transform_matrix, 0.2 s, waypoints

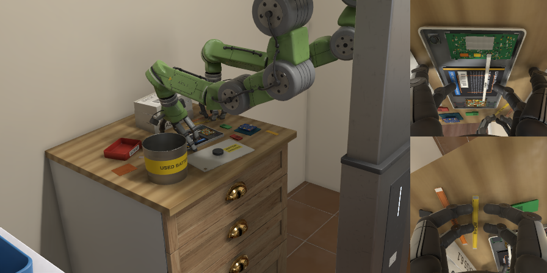R 555 -45 904, 2 6 -100, -94 35 0, 15, tips 19 -15 131, 18 15 131, -18 15 131, -18 -16 131. L 519 151 909, -1 -26 -96, 99 -13 2, 126, tips 19 90 138, 18 -90 139, -18 -49 142, -18 35 144. Base. Camera -632 1231 1628, 63 -65 -41, -74 -67 -6
right matrix: -0.347 -0.938 0.023 0.555 -0.936 0.348 0.062 -0.045 -0.066 -0.001 -0.998 0.904; gripper: 0.015; thumb: 0.019 -0.015 0.131; index: 0.018 0.015 0.131; middle: -0.018 0.015 0.131; ring: -0.018 -0.016 0.131
left matrix: 0.134 0.991 -0.014 0.519 0.955 -0.132 -0.264 0.151 -0.264 0.022 -0.964 0.909; gripper: 0.126; thumb: 0.019 0.090 0.138; index: 0.018 -0.090 0.139; middle: -0.018 -0.049 0.142; ring: -0.018 0.035 0.144
base: 0.000 0.000 0.000

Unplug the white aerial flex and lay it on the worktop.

right matrix: -0.346 -0.938 0.023 0.556 -0.936 0.347 0.061 -0.045 -0.065 0.000 -0.998 0.927; gripper: 0.014
left matrix: 0.133 0.991 -0.026 0.514 0.958 -0.135 -0.252 0.152 -0.253 0.009 -0.967 0.896; middle: -0.018 -0.059 0.142; ring: -0.018 0.040 0.146
